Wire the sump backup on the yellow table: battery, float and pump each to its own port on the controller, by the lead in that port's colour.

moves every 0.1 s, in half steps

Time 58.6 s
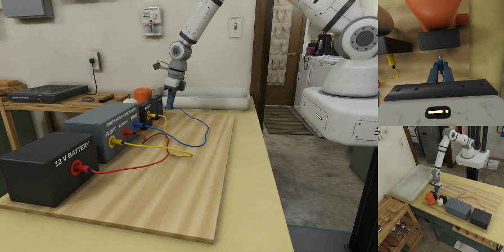C519 R478563487476597506524500597013e551437460

R500498500
hold
hold
hold
R495498506
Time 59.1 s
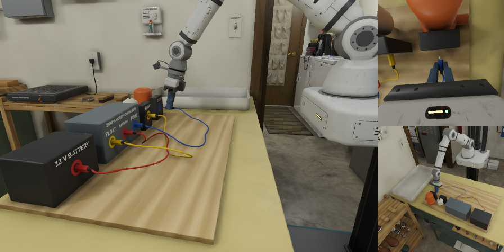C519 R478563487475597506524500597013e551437460

R486496509
R481496510
R478498507500498500500
R476500506
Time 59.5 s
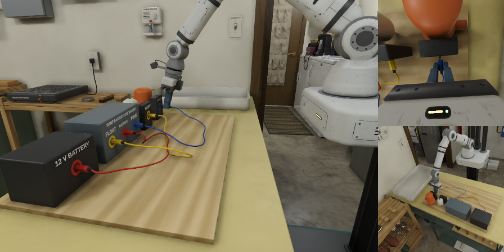C519 R475562488475597506523500597013e550438461

R476500506
R478498507
R475500507
hold
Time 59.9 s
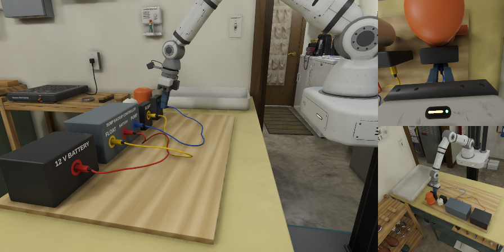C519 R472562489477597506523500597013e549441461

R481498507
hold
hold
hold
R486498504
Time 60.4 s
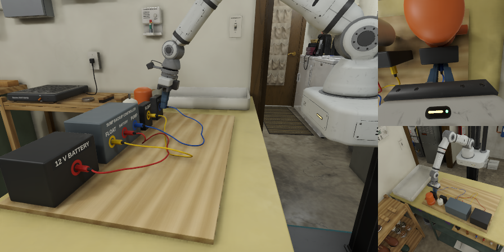C519 R472562489477597505523500597013e548441461

R493498502
R497498500
R503498500
hold
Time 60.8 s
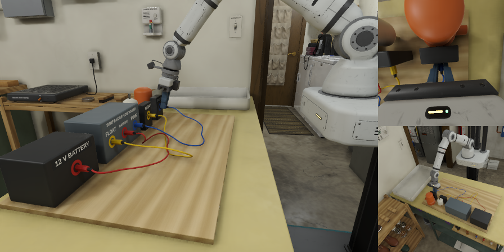C519 R472562489475597506523500597013e549440461

hold
hold
R504498498500500500516
hold
hold
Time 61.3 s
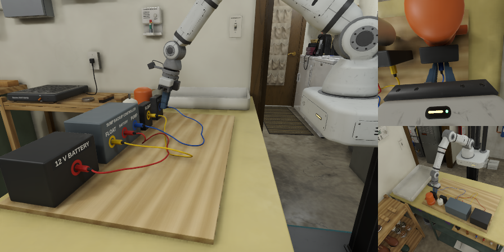C519 R473562489475597506523500597021e549440461

hold
hold
hold
hold
hold
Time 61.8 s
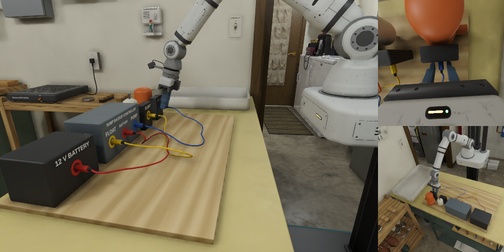C519 R473562488475597506523500597029e549440461

R503482500
R507462498500500500505
R516432491
R526412480500500503517
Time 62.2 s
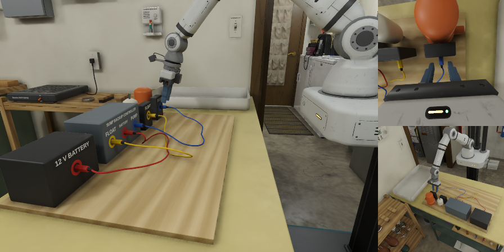C519 R475553487475597506523500597038e553435459

R533400463500500506500
R541402448500500506514
R544408435502500507500
R547414429502500507512
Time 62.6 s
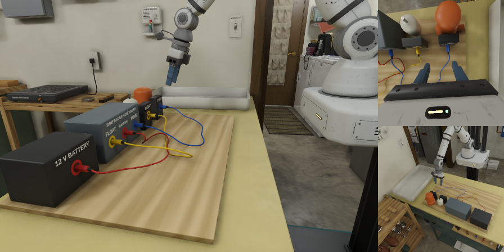C519 R483533477470595507523500597060e567419451

R547420429
R543428437502500504505
R531446453
R521464468500500503500
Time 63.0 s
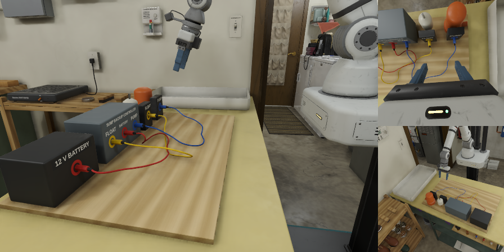C519 R491520465467594508523499597070e581409442

R509484484
hold
R500500500
hold
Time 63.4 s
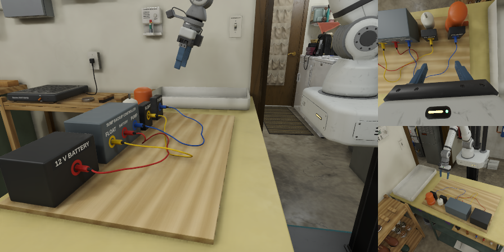C519 R492519464467594508523500597070e584407441

hold
hold
hold
hold
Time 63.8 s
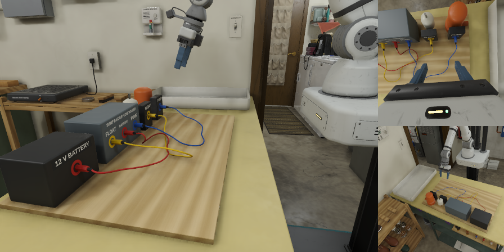C519 R492519464467594508523500597070e584408441

hold
hold
hold
hold
